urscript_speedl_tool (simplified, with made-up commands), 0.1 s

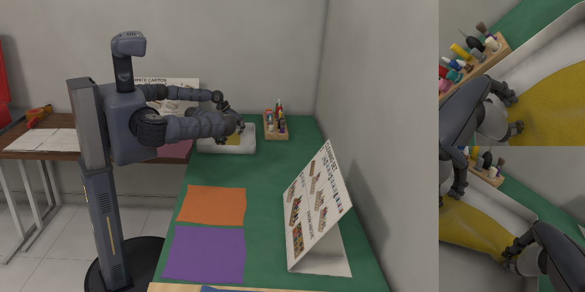R -1 807 1641, 17 98 13, 98 -16 -8, 0, tips 14 37 126, 24 49 125, 7 54 127, -10 43 57, -22 42 51. L 84 822 1816, -1 100 -5, -100 -1 8, 31, tips 15 -24 125, 24 -70 126, 6 -70 125, -10 -40 66, -21 -39 60. Base. Camera 842, 0 45 89, 100 1 0

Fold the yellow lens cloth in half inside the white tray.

right: speedl(in_tool([0.000, 0.000, 0.000, 0.00, 0.00, 0.00]), a=5)
right: rq_move(255)
right: set_thumb([0.000, 0.000, 0.000])
right: set_index([0.000, 0.000, 0.000])
right: set_middle([0.000, 0.000, 0.000])
right: set_ring([0.000, 0.000, 0.000])
right: set_little([0.000, 0.000, 0.000])
left: speedl(in_tool([0.000, 0.000, 0.000, 0.00, 0.00, 0.00]), a=5)
left: rq_move(173)
left: set_thumb([0.000, 0.000, 0.000])
left: set_index([0.000, 0.000, 0.000])
left: set_middle([0.000, 0.000, 0.000])
left: set_ring([0.000, 0.000, 0.000])
left: set_little([0.000, 0.000, 0.000])
set_base([0.000, 0.000, 0.00])
